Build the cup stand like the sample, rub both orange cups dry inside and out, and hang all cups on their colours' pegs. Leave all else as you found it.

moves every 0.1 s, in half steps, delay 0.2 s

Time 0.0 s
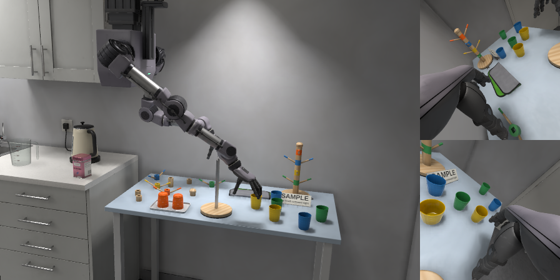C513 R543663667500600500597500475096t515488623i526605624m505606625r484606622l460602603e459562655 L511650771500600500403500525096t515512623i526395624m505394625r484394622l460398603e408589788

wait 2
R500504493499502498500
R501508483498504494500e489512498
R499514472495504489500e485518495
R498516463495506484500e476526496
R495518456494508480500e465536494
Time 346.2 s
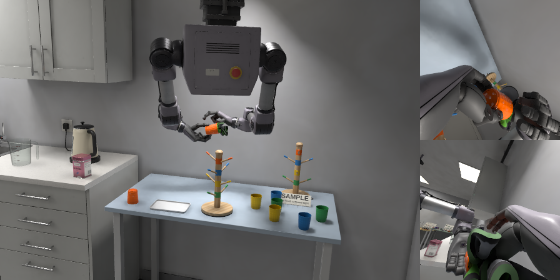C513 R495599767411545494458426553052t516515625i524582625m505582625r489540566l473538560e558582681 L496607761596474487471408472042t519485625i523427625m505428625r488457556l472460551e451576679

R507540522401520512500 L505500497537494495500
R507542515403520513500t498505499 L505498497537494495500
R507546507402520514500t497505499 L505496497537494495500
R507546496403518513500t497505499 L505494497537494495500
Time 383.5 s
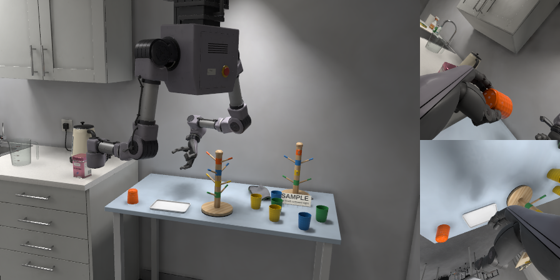C513 R450640729423521439546584471079t515500624i525594625m505594625r489540566l473538560e527586706 L388619691564517575573516434042t515483625i523426626m505426626r488457556l472460551e435591590

R382466458485490536500
R384466454484490534500
R385462448486488533500
R399466451488490529500
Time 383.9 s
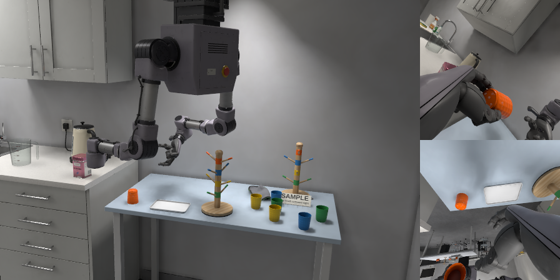C513 R426632721426494433526589463079t515500624i525594625m505594625r489540566l473538560e508588704 L388619691564517575573516434042t515483625i523426626m505426626r488457556l472460551e435591590

R419472457492492524500
R443480468495494518500
R464486478496496512500
R483494489
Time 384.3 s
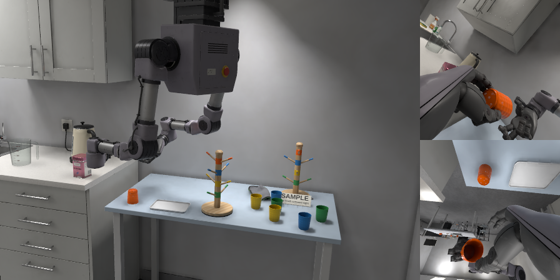C513 R406625711434474429511590457079t515500624i525594625m505594625r489540566l473538560e492586702 L388619691564517575573516434042t515483625i523426626m505426626r488457556l472460551e435591590

R493498497
hold
hold
Lt503466491
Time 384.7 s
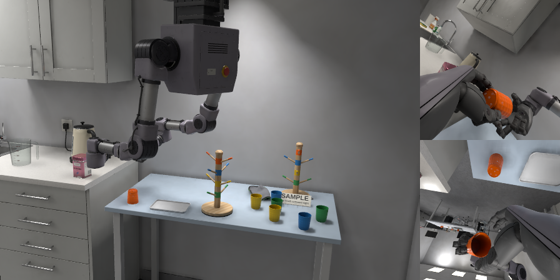C513 R403623709436471429508589456079t515500624i525594625m505594625r489540566l473538560e490586701 L388619691564517575573516434042t515483625i523426626m505426626r488457556l472460551e435591590

hold
R499500498t500504500i500497500m500498500
R491496489t500505500i500495500m500495500
R481492479t500508501i500496501m500497500r500500499
R475490469500502500500t500502500i500498500m500499500
R475490469t500502500i500499500m500499500
